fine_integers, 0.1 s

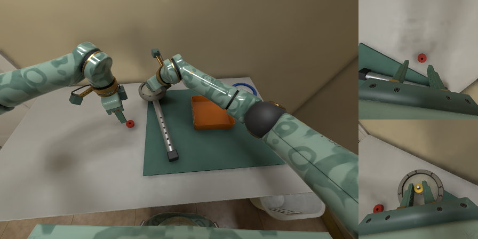R 667 136 103, 46 56 -69, 78 -63 1, 22. L 497 225 105, -1 0 -100, 91 42 -1, 48. Base. Camera 198 2 509, 57 1 -82, 2 -100 0
66740,13571,10341,-23642,-11357,-10195,2161,49725,22456,10485,-16892,-26383,39,4818,0,0,0

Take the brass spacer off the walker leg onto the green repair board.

66716,13578,10655,-23634,-11358,-10207,995,49745,22456,10599,-17204,-26235,-92,4818,1,6,-1
